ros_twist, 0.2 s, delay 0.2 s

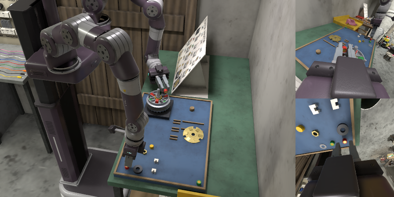R 356 -369 923, -18 0 -98, 0 -100 0, 28. L 424 24 988, 48 -86 -15, -87 -49 1, 17. Base. Camera 601 -1057 1849, -18 74 -65, 98 22 -2

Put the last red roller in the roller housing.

right_twist: {linear: {x: 0.000, y: 0.000, z: 0.000}, angular: {x: 0.00, y: 0.00, z: 0.00}}
right_gripper: {position: 0.028}
left_twist: {linear: {x: 0.004, y: 0.002, z: -0.051}, angular: {x: 0.02, y: -0.02, z: 0.07}}
left_gripper: {position: 0.010}
cmd_vel: {linear: {x: 0.000, y: 0.000}, angular: {z: 0.00}}
